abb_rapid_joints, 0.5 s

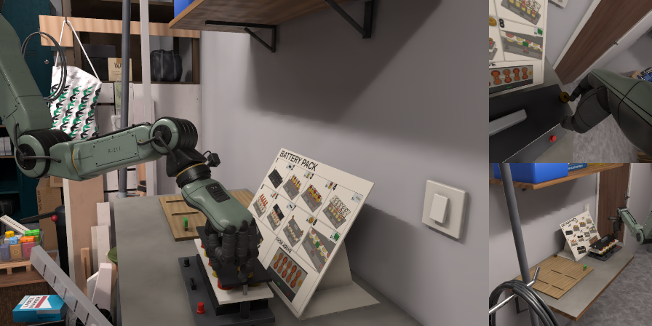R joints 83 23 83 -10 -71 16, 146 -654 119, 0 0 -100, -16 -99 0, 25, tips 19 27 149, 19 89 150, 8 52 89, -13 48 79. Torso joints 790. Base. Camera -421 -1007 453, 85 49 -20, 50 -87 2
MoveAbsJ [82.8,23.3,83.5,-10.0,-71.2,16.3], vmax, fine, tool0;
g_MoveTo 24.8;
Set_thumb [19.0,26.9,148.7];
Set_index [19.0,89.4,150.2];
Set_middle [8.2,52.2,89.5];
Set_ring [-13.4,48.4,79.3];
Set_torso [789.7];
Set_base [0.0,0.0,0.0];

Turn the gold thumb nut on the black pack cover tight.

MoveAbsJ [82.6,21.5,86.3,-10.2,-72.3,16.4], vmax, fine, tool0;
g_MoveTo 23.1;
Set_thumb [19.1,26.7,148.7];
Set_index [19.0,84.7,149.6];
Set_middle [8.1,52.3,89.1];
Set_ring [-13.4,48.4,79.4];
